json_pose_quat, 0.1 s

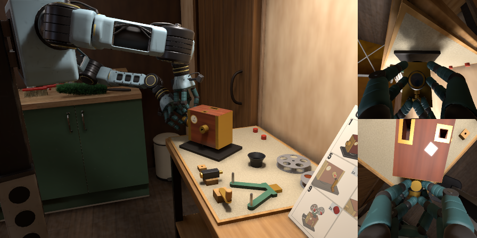R 496 -120 144, 7 -16 -99, -93 -38 0, 16, tips 19 -18 132, 19 15 131, -19 7 129, -19 -7 129. L 494 -88 85, 17 -75 -64, 97 23 0, 36, tips 19 26 131, 19 -26 131, -19 -26 131, -19 27 131. Base. Camera -81 -1028 456, 48 82 -31, 85 -52 -5
{"right": {"position": [0.496, -0.120, 0.144], "rotation": [0.046, 0.826, -0.557, 0.072], "gripper": 0.016, "thumb": [0.019, -0.018, 0.132], "index": [0.019, 0.015, 0.131], "middle": [-0.019, 0.007, 0.129], "ring": [-0.019, -0.007, 0.129]}, "left": {"position": [0.494, -0.088, 0.085], "rotation": [0.331, 0.562, 0.710, -0.263], "gripper": 0.036, "thumb": [0.019, 0.026, 0.131], "index": [0.019, -0.026, 0.131], "middle": [-0.019, -0.026, 0.131], "ring": [-0.019, 0.027, 0.131]}, "base": [0.000, 0.000, 0.000]}

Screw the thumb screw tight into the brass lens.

{"right": {"position": [0.491, -0.120, 0.144], "rotation": [0.038, 0.880, -0.467, 0.075], "gripper": 0.002, "thumb": [0.019, -0.010, 0.129], "index": [0.018, 0.011, 0.130], "middle": [-0.019, 0.009, 0.129], "ring": [-0.019, -0.009, 0.129]}, "left": {"rotation": [0.331, 0.562, 0.711, -0.263], "middle": [-0.019, -0.025, 0.131]}}
